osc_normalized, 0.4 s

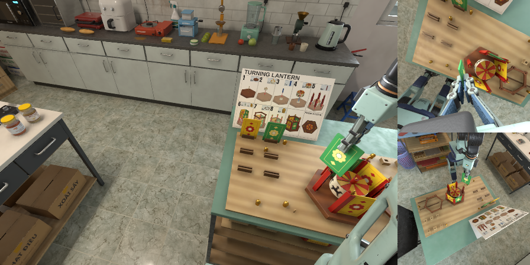R 454 -163 303, 1 1 -100, 63 -78 0, 3. Base. Camera -2 155 720, 68 17 -71, 25 -97 0

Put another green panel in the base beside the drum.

[-0.138, -0.222, -0.029, 0.004, 0.004, -0.208, 1.00, 0.000, 0.000, 0.000]
